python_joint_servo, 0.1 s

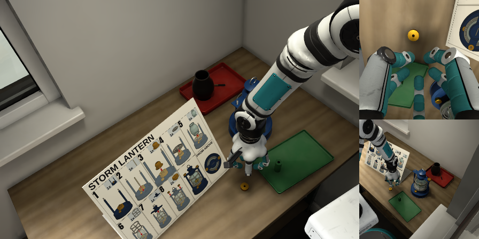R joints -22 32 125 1 23 59, 441 157 108, 0 0 -100, 80 -60 0, 34, tips 0 -25 147, 24 -7 146, 15 20 147, -15 20 146, -23 -8 147. Torso joints 773. Base. Camera 8 520 1065, 58 -22 -78, -49 -86 -12
arm.servo_j([-0.386, 0.559, 2.188, 0.010, 0.396, 1.024])
arm.gripper.move(0.034)
arm.move_thumb(0.000, -0.025, 0.147)
arm.move_index(0.024, -0.007, 0.146)
arm.move_middle(0.015, 0.020, 0.147)
arm.move_ring(-0.015, 0.020, 0.146)
arm.move_little(-0.023, -0.008, 0.147)
torso.move(0.773)
base.move(0.000, 0.000, 0.000)

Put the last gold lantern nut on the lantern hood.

arm.servo_j([-0.445, 0.682, 2.177, 0.017, 0.282, 0.824])
